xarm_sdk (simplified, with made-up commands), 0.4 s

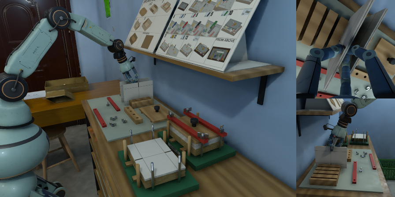R 628 -54 149, 36 -13 -92, -33 -94 0, 3, tips 0 -14 146, 6 4 146, -6 4 145. Base. Camera -191 -1073 513, 64 69 -35, 72 -69 -4
arm.set_servo_cartesian([627.5, -53.8, 149.1, 179.7, -22.6, -19.5])
arm.set_gripper_position(19)
arm.move_thumb(0.0, -13.7, 146.3)
arm.move_index(5.7, 4.3, 145.9)
arm.move_middle(-6.4, 4.5, 145.3)
base.move(0.0, 0.0, 0.0)

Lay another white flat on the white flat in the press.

arm.set_servo_cartesian([549.6, -26.5, 170.7, 179.7, -22.6, -19.4])
arm.set_gripper_position(0)
arm.move_thumb(0.0, -2.2, 140.7)
arm.move_index(-3.8, -5.1, 138.9)
arm.move_middle(2.6, -4.6, 139.3)
base.move(-0.1, -0.2, 0.0)
